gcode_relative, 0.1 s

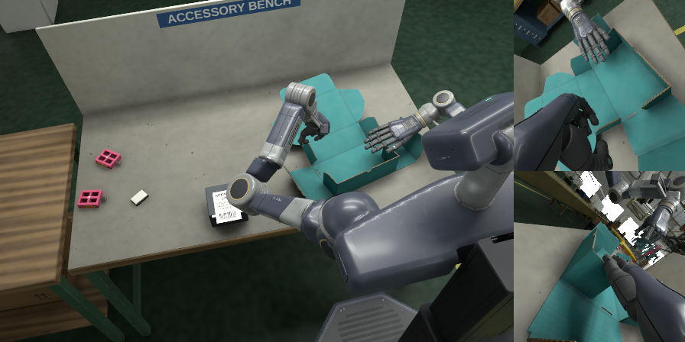R 526 -138 21, 4 40 -92, -19 90 38, 27, tips 48 106 74, 26 143 97, 4 153 102, -17 145 97, -40 123 85. L 529 147 153, 3 31 -95, -31 91 28, 14, tips 17 -26 107, 17 -67 107, 6 -43 74, -10 -41 66, -21 -39 59. Base. Camera -312 444 1172, 60 -8 -79, -22 -97 -6

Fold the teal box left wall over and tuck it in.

T1 G91 G1 X0.0 Y-0.3 Z-0.1 A0.0 B0.0 C0.0 S30.1
T2 G91 G1 X10.2 Y-3.1 Z-5.1 A0.8 B-0.5 C0.0 S11.8
T2 M100 (thumb) -0.2 -3.6 0.3
